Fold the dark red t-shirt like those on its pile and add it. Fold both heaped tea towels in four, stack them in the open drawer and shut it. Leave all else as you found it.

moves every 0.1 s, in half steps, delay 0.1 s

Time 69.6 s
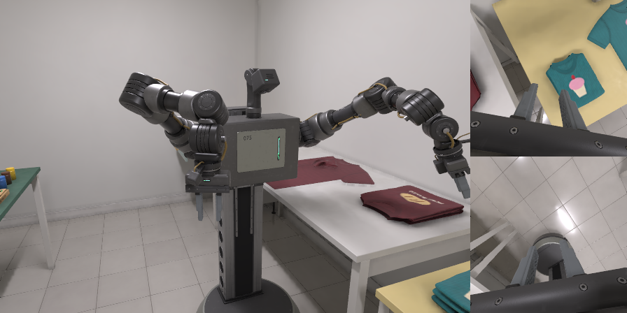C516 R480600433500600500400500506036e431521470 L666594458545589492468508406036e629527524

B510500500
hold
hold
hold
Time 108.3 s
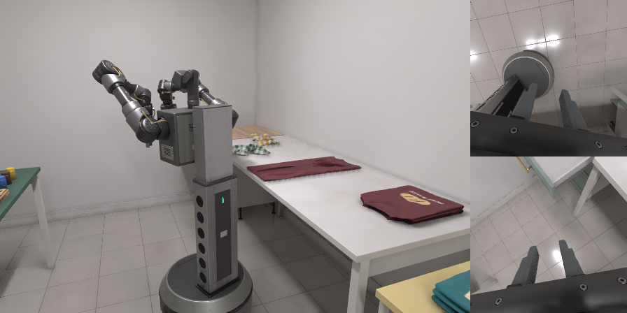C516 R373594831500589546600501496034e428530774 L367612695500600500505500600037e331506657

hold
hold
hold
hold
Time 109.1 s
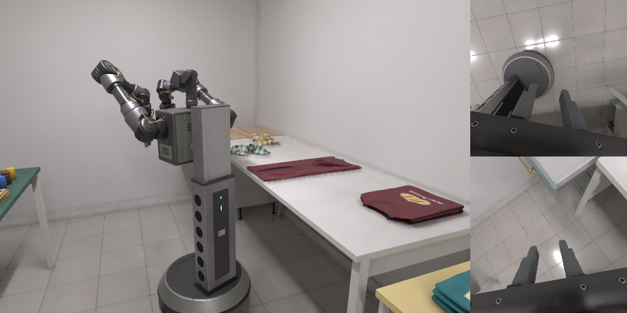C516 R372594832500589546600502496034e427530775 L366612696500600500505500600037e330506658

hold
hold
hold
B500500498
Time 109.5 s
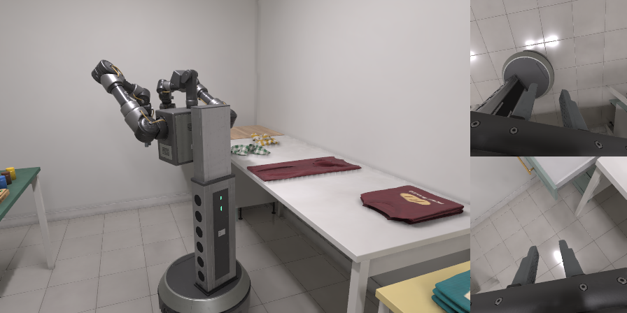C516 R372593832500589546600502496034e427530775 L366612696500600500505500600037e330506658

B500500494
B500500489
B500500482
B500500476
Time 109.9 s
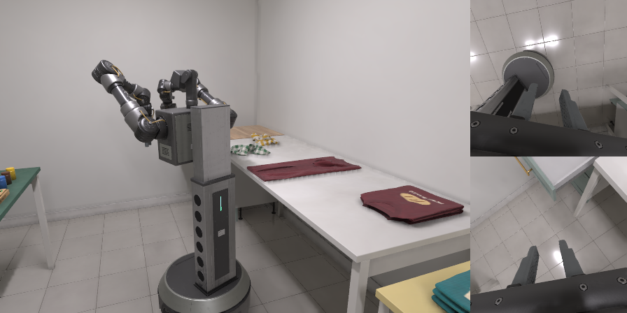C516 R376593833501589546600502494034e431530775 L367612698500600500507500600037e330506661

R502500502 B500500470
R504500502 B500500465
B500500459
L502500502 B500500454
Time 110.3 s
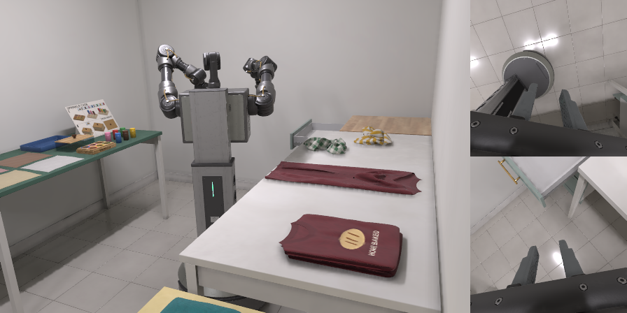C516 R559600933536589528560502420034e550537853 L449619853500600500581500559037e398513858

B500500449
R501500499 B500500443
B500500439
B500500435
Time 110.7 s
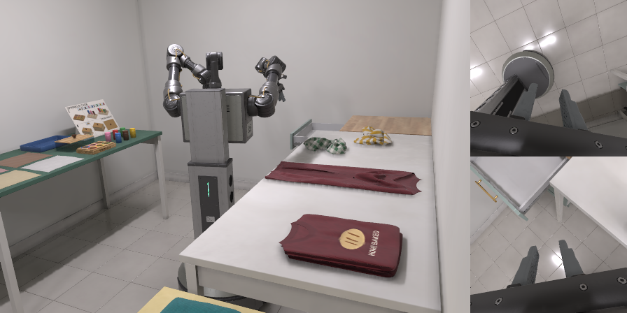C516 R583600917540589523547502412034e564536838 L463619855500600500589500546037e414513868

R501498499 B500500432
R501498499 B500500427
B500500423
B500500421
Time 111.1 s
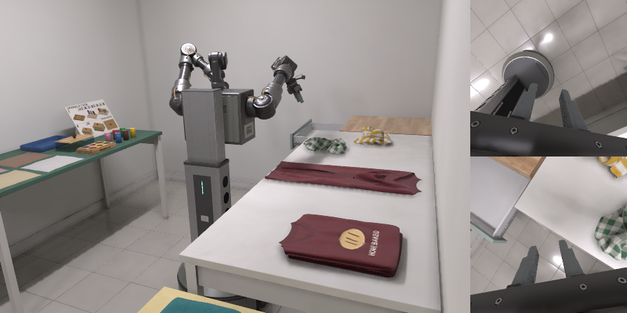C516 R608600895543589516531502405034e574536823 L478619854500600500595500530037e430513875

B500500418
R500500497 B500500415
B500500414
B500500412
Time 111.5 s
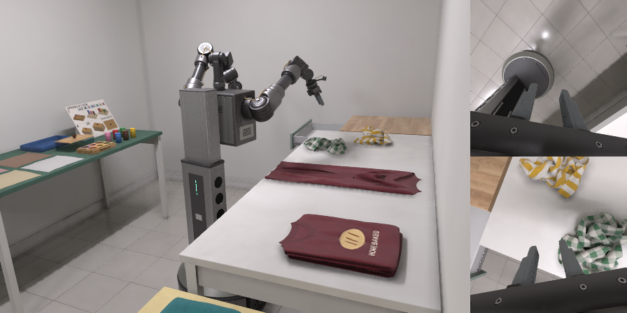C516 R638600853546589504505502400034e587536789 L502619848500600500600500504037e464513881

B500500411
B500500410
B500500409
B500500409
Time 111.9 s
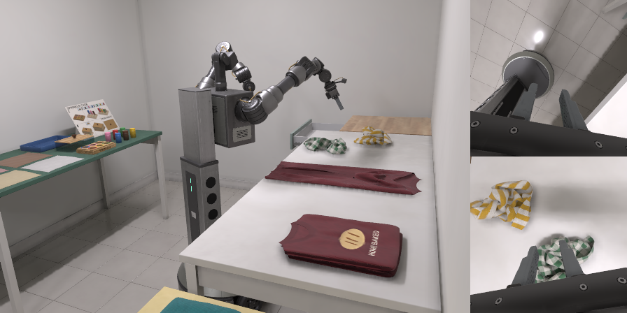C516 R655600807545589492479502402034e589536758 L522619837500600500598500478037e494513878

B500500408
B500500409
B500500413
B500500413
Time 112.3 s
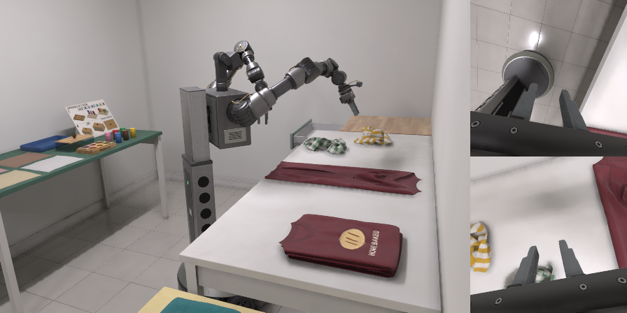C516 R660600757541589481455502411034e584536727 L539619820500600500589500454037e523513867

B500500415
B500500416
B500500420
B500500423
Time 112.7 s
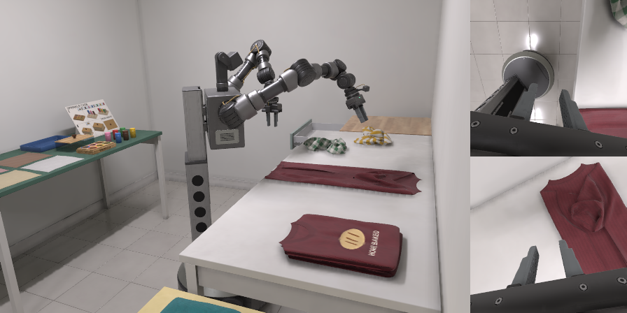C516 R652600711536589471435502424034e571536701 L551619802500600500575500434037e546513851

B500500428
B500500430
R500498503 B500500434
B500500438
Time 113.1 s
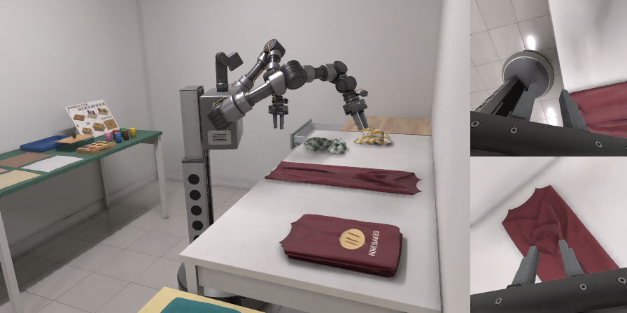C516 R637600674529589465420502439034e557536681 L557619784500600500560500420037e562513834

B500500444
B500500449
B500500453
R500500503 B500500459
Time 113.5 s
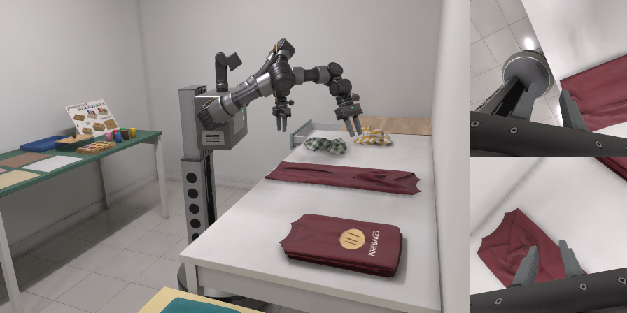C516 R621600648523589461412502453034e543536669 L559619769500600500546500411037e571513819

B500500464
B500500470
R500498503 B500500475
L500500503 B500500482
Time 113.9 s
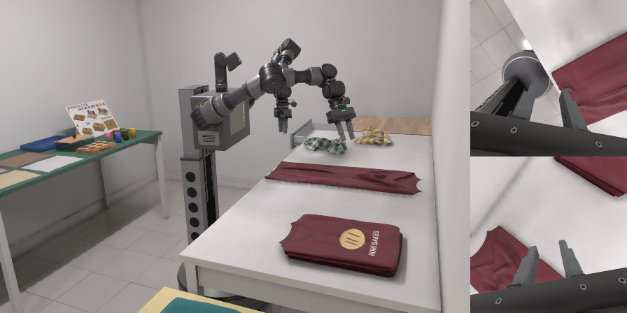C516 R609600634519589458408502462034e534536663 L559619760500600500537500407037e576513809

R502498504 B500500488
B500500494
hold
hold
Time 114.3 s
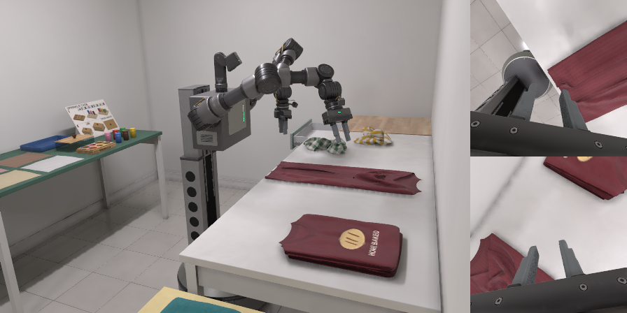C516 R605600630518589458406502465034e532536662 L559619758500600500534500406037e577513807

R480506519504496501500 L499508499497506500500
R458514540510492504500e464466468 L497514497496512499500
R443518554513490506500e454462461 L496520496494518500500
R439522558513490506500e456464468 L493522496494518500500
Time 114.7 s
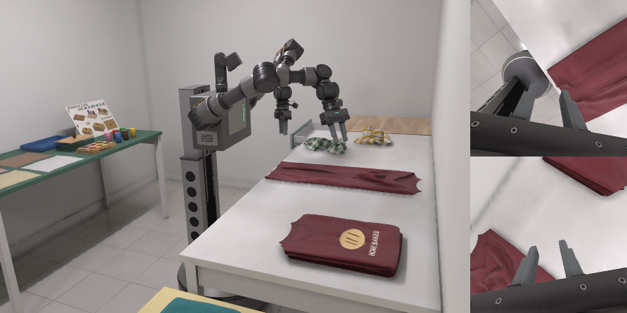C516 R600602635518591462408502462034e526532657 L559621758500600498529498404037e579514806

R438526563514490505500e457472467 L494524497493518499500
R435530566516490506500e459478465 L497526497493518499500
R431534567516488506500 L498526496493518499500
R430536566516488506500 L494528495496520499500e505508480
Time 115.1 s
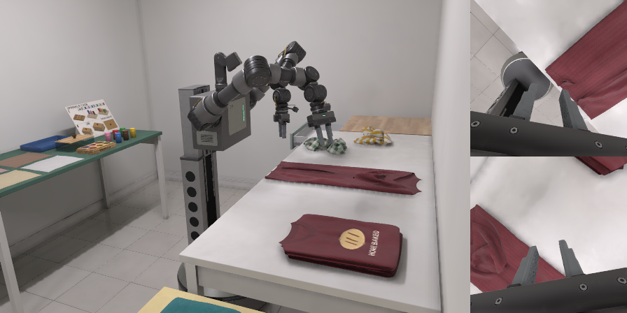C516 R590606646517594470410502456034e520528652 L558625757500600494518494402037e581517805

R428540567516488506500 L488534495497520500500e454462450
R426542567516490506500 L493532496496516499500e394418418
R421544566516490506500 L501528496494512497500e369416398
R421546566514490505500 L503524497494508497500e418460421
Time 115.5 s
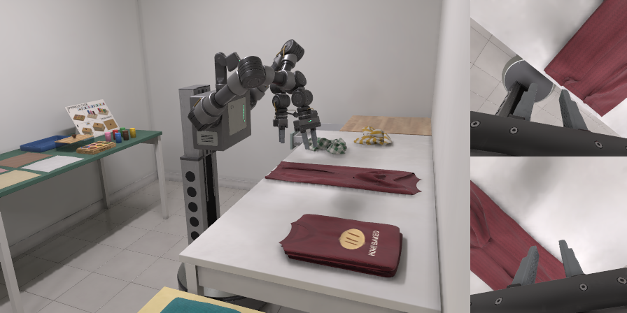C516 R574615661515597482414504449034e513529642 L556632756499600491505491401037e566508791

R427548566514490505500 L501528499497506500500
R433550569514490505500 L503534503499506501500
R435554568514490505500 L504536504
R431554564512490505500 L500532500
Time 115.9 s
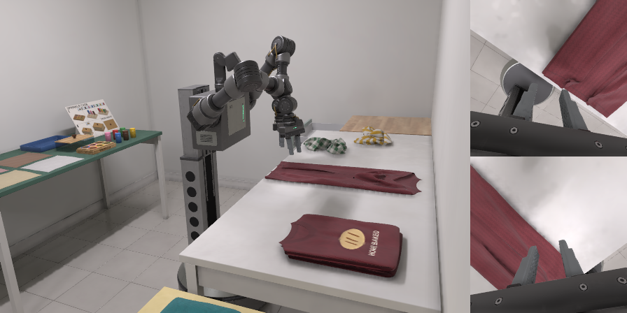C516 R559625675513599492418507443034e512533637 L557638756499599489500489401037e566510783

R429554560510492504500e517526496 L497528497499500499500
R432554554510492504500e521526500 L497528497e528532487
R438558554511492502500e526532502 L500528500e535534491
R443556551510494504500 L501528501e534534493
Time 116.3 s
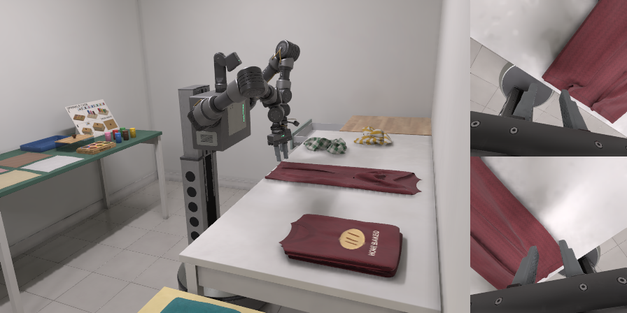C516 R547634685512599499421509440034e515537637 L556643756500599488499488401037e570515781

R446556548509496502500 L501528501e531534493
R450554544507496501500 L499526501e528534496
R457548536506494503500 L497520500e525530499
R463540532e533514530 L499518499e521526498
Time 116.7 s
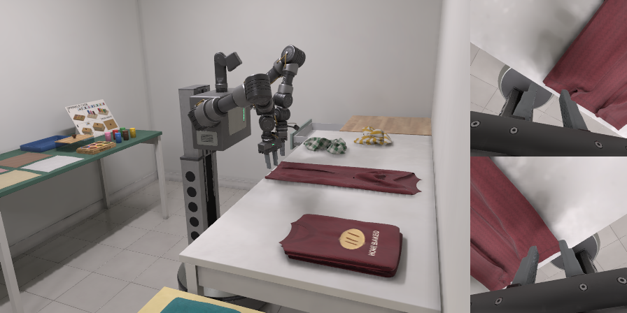C516 R537645695510599505423511438034e522545639 L557649756500599488500488401037e576522779

R471530523504498501500e523464556 L501514499
R484516512e512456546 L501508501
hold
hold
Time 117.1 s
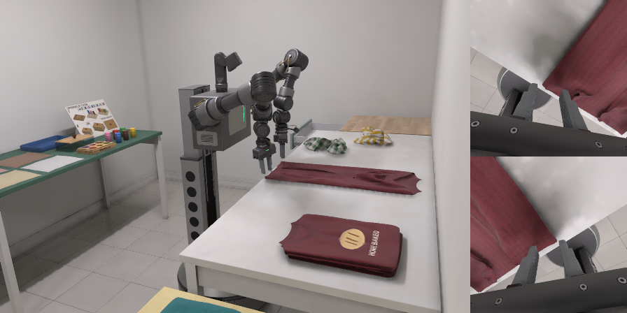C516 R531652700509599508424512436034e527542648 L557652756500599488500488401037e579526779

hold
Re499488510
R500500500
R501500501e500506497 L500502500
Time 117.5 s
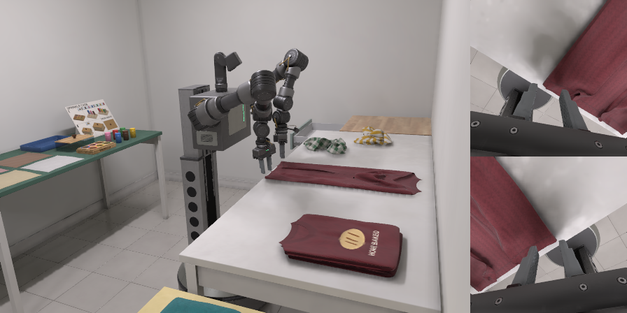C516 R531652699509599508424512436034e527541649 L557652756500599488500488401037e579526778

R501504501 L501506499e512512505
R504512498 L503510494e519522506
R506518497 L504516493e523528505
R504522498e512514505 L504520493e523532499
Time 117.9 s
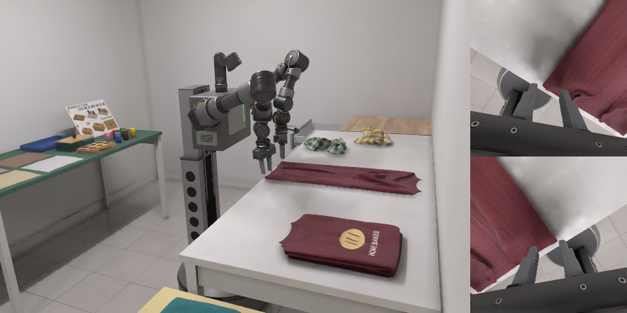C516 R531653699509599508424512436034e527543647 L557653755500599488500488401037e581528779

R503522500e513524501 L503524494e524536497
R503524500 L501524496e523536499
R500524500 L500526497e523536499
R500522500 L501522499e520534502
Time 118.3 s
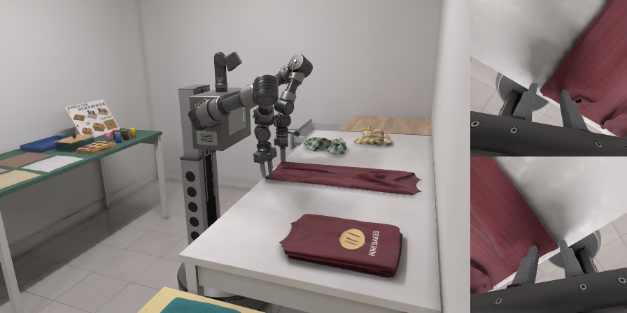C516 R532658699509599508424512436034e530549647 L557658754500599488500488401037e587536779

R500516500 L500516500e519530503
R501512501500500500496 L500512500499500499493e517524505
R503506503 L500506497e513518506
R504506504500500500490 L500506494500500500487e512518505
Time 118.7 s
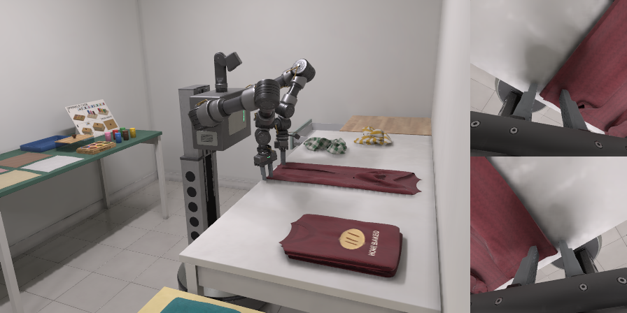C516 R532660699509599508424512436034e531551647 L558660754500599488499488401037e590541780

R507506507 L499506489e512518505
R509506508501500499483 L501504490499500501493e509516505
R510506509501500499500 L500504492e509516505
R509504508501500499490 L501504493500500500494e510518504
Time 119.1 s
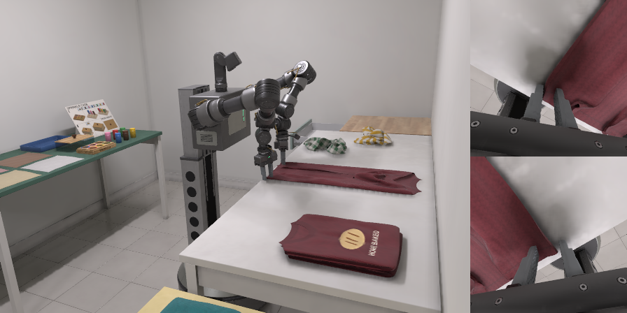C516 R533661700509599507424512436021e532551648 L557661752500599488499488401018e592543781

R507506507500500500494 L501504493e510518504
R507504507500500500492 L501506493500500500495e509518502
R506504505 L501506493e509518505
R504506504 L500506492e509518502
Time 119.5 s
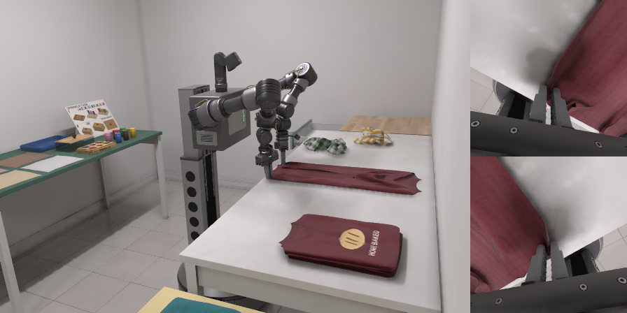C516 R534660701509599508424512436008e532551649 L557660751500599487499487401008e593545782

R504506501500500500495 Le509520502
R504506501
hold
hold
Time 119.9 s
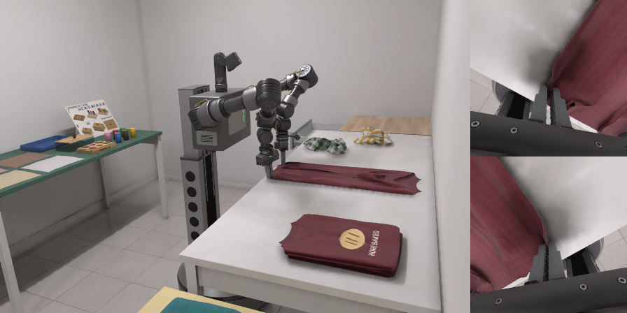C516 R535660702510599508424512436004e533551650 L557660750500599487499487401007e594548783

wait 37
L501506499
hold
hold
hold
hold
hold
hold
hold
hold
hold
hold
hold
hold
hold
R504486498497506503500 L506486497506494500500
R508468497495512506500 L511468497510488498500
R512452495492516509500 L514452496511484499495
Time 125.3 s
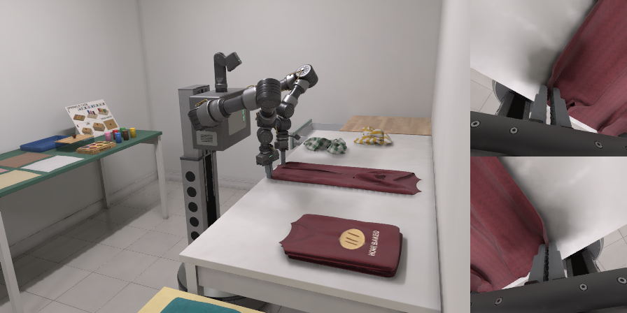C516 R536659701509599506422511438003e532547651 L558659750500599489502489401006e592544782

R511446494490516508500 L513446498511482499500
R514442494492518506500 L515442498510482498500
R517442493493520505500 L518442495508480497500
R522438490496522504500 L522438490504480498500
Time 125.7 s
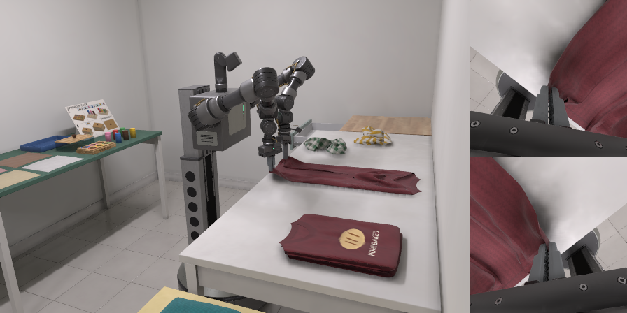C516 R538648700504600500415504447003e528536655 L561648750502600497514496401004e587533785

R524438489499522501500e463446499 L524436489503478500500
R526436486499522499500 L529436489500478500500
R529434486500522497500 L531436487499478499500
R535432486500524497500 L536432484497476497500
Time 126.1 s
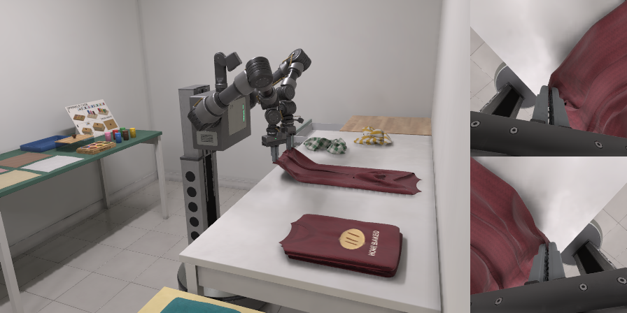C516 R542637698503600498409502459003e522528655 L565637747503600498526498404004e585526790

R540432482500524497500 L537432483498474496500
R543434479498524496500 L542434481497474497500e474462525
R546434479500526494500 L546434479497474497500e474466523
R547436478498528493500 L550434478496474496500
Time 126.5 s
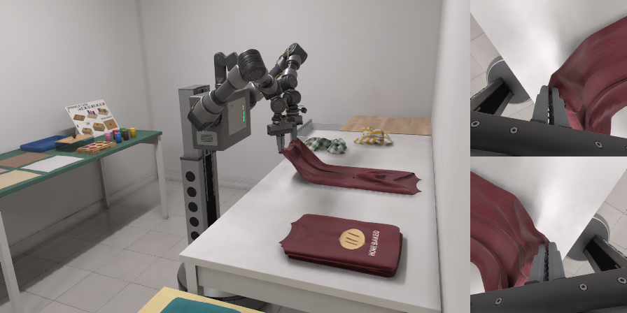C516 R550624695505600498404504474003e515521653 L573624744505600497542495409004e580518797

R551438476500526492500 L551436476495474493500
R557438476498526490500e479474514 L555438475494472492500
R560442473498528487500e485476516 L560442473492472490500
R562444473498528487500e491480519 L564446471491472489500
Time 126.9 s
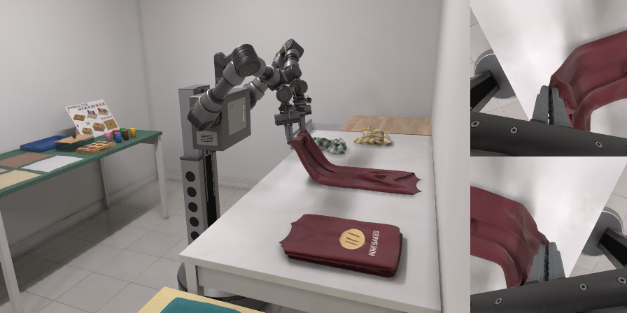C516 R562609689511599495401510494003e509515655 L584609739510599495560490420004e575513800

R565448470498528485500 L565448473491472489500
R568452470498528485500 L568452470489472488500
R569456468498528482500 L571454467488472486500
R569460468498526482500 L571460467487474485500
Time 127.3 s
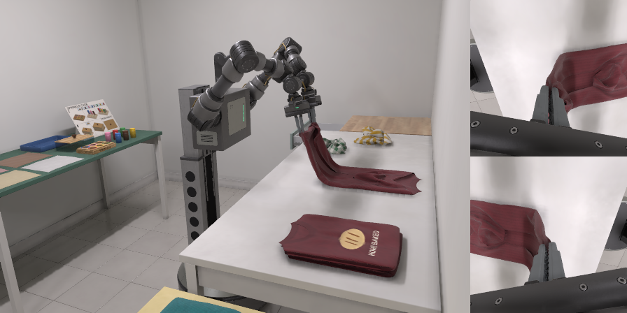C516 R574599683519598491403520513003e509513658 L597599733519598491572480434004e574511798

R571464467498526479500 L571464467485474484500e493500481
R571474467499526480500 L571474467485474487500e498504479
R569482468500524482500 L568482470485476487500
R568490470500524482500 L568490470485476489500
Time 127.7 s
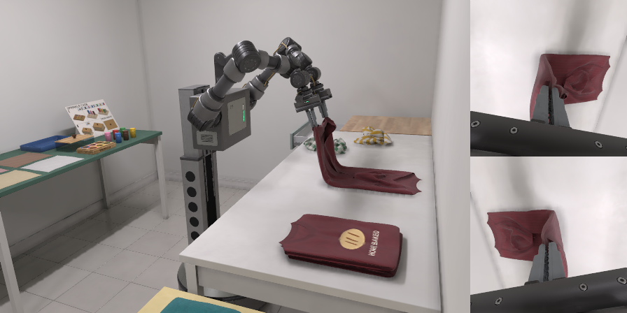C516 R588593677529595486410532530003e513514661 L611593726529595486580468450004e573512794

R567492471502524483500e522514509 L567492471485476489500
R564494471502522483500e522514509 L565494470487478491500
R560494473503520484500e522516509 L560494473487480491500
R557496473503518484500 L558496474485482492500
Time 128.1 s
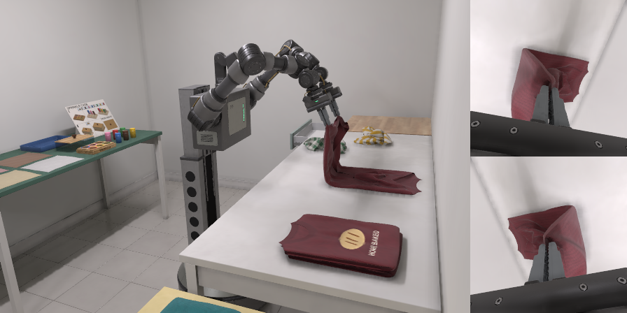C516 R601591671537591482420541543003e518517662 L624591720538591483585458467004e576516789

R555498475503518484500 L555496475487482494500e523534483
R554498476502516486500 L554498476487484494500
R547500478502516489500 L547500478488484495500
R531498487502510491500 L531500487493490496500
